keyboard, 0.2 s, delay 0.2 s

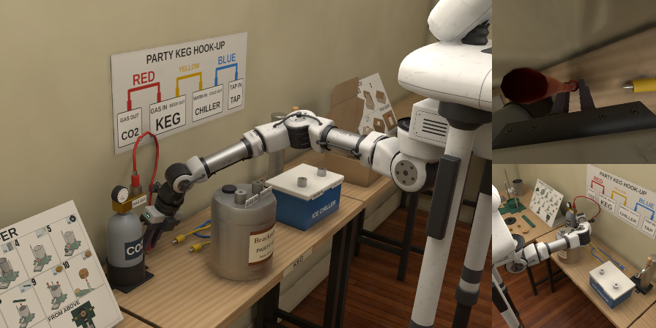R -238 796 1394, -39 92 2, 61 24 75, 18. Base. Camera 828, 2 36 93, 100 -4 0

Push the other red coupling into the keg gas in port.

> d6 r32 w6 k3 x18
